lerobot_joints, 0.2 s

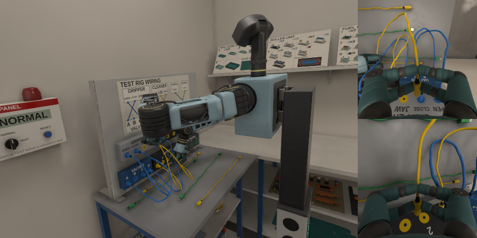R joints 56 11 -81 74 61 -60 -30, 488 73 75, 12 35 -93, -4 94 35, 0, tips 19 -6 107, 19 6 107, -19 11 107, -19 -11 107. L joints 81 64 -80 113 87 -94 -42, 441 266 269, 0 0 -100, 0 100 0, 0, tips 19 5 106, 19 -6 106, -19 -11 107, -19 11 106. Torso joints 861. Base. Camera -189 874 602, 60 -76 -23, -79 -60 -8
{"right_j1.pos": 55.8, "right_j2.pos": 10.8, "right_j3.pos": -81.5, "right_j4.pos": 73.6, "right_j5.pos": 60.6, "right_j6.pos": -60.4, "right_j7.pos": -29.5, "right_grip.pos": 0, "right_thumb_x.pos": 18.6, "right_thumb_y.pos": -5.6, "right_thumb_z.pos": 106.6, "right_index_x.pos": 18.6, "right_index_y.pos": 5.5, "right_index_z.pos": 106.8, "right_middle_x.pos": -18.6, "right_middle_y.pos": 11.4, "right_middle_z.pos": 107.4, "right_ring_x.pos": -18.6, "right_ring_y.pos": -11.2, "right_ring_z.pos": 106.8, "left_j1.pos": 81.3, "left_j2.pos": 64.1, "left_j3.pos": -79.7, "left_j4.pos": 112.6, "left_j5.pos": 87.2, "left_j6.pos": -93.8, "left_j7.pos": -41.6, "left_grip.pos": 0, "left_thumb_x.pos": 18.5, "left_thumb_y.pos": 4.6, "left_thumb_z.pos": 106.1, "left_index_x.pos": 18.6, "left_index_y.pos": -5.9, "left_index_z.pos": 106.3, "left_middle_x.pos": -18.6, "left_middle_y.pos": -11.4, "left_middle_z.pos": 106.7, "left_ring_x.pos": -18.6, "left_ring_y.pos": 11.3, "left_ring_z.pos": 106.5, "t1.pos": 860.7, "forward.pos": 0.0, "left.pos": 0.0, "turn_left.pos": 0.0}

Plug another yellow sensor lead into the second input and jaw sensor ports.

{"right_j1.pos": 56.2, "right_j2.pos": 3.1, "right_j3.pos": -81.1, "right_j4.pos": 61.7, "right_j5.pos": 61.2, "right_j6.pos": -58.2, "right_j7.pos": -33.2, "right_grip.pos": 0, "right_thumb_x.pos": 18.6, "right_thumb_y.pos": 5.1, "right_thumb_z.pos": 96.2, "right_index_x.pos": 18.6, "right_index_y.pos": -10.9, "right_index_z.pos": 90.3, "right_middle_x.pos": -18.6, "right_middle_y.pos": -7.5, "right_middle_z.pos": 90.2, "right_ring_x.pos": -18.6, "right_ring_y.pos": 6.0, "right_ring_z.pos": 91.0, "left_j1.pos": 81.3, "left_j2.pos": 64.1, "left_j3.pos": -79.7, "left_j4.pos": 112.6, "left_j5.pos": 87.2, "left_j6.pos": -93.8, "left_j7.pos": -41.6, "left_grip.pos": 0, "left_thumb_x.pos": 18.5, "left_thumb_y.pos": -5.3, "left_thumb_z.pos": 97.4, "left_index_x.pos": 18.6, "left_index_y.pos": 10.1, "left_index_z.pos": 91.2, "left_middle_x.pos": -18.6, "left_middle_y.pos": 6.6, "left_middle_z.pos": 90.6, "left_ring_x.pos": -18.6, "left_ring_y.pos": -5.7, "left_ring_z.pos": 91.4, "t1.pos": 860.6, "forward.pos": 0.0, "left.pos": 0.0, "turn_left.pos": 0.0}
